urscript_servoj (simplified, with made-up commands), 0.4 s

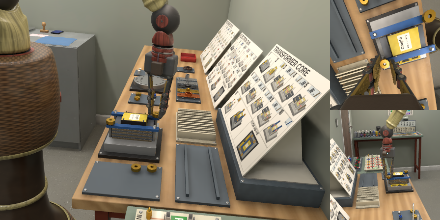R joints 38 21 35 90 -1 34 93, 464 -343 102, -2 0 -100, -76 65 1, 25. Torso joints 303. Base. Camera 112 -1156 498, 39 83 -41, 92 -39 9
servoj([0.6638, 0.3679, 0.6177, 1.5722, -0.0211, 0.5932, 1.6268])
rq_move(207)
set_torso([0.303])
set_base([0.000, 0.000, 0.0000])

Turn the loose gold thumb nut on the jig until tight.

servoj([0.6698, 0.3682, 0.6180, 1.5704, -0.0080, 0.5899, 1.7423])
rq_move(188)
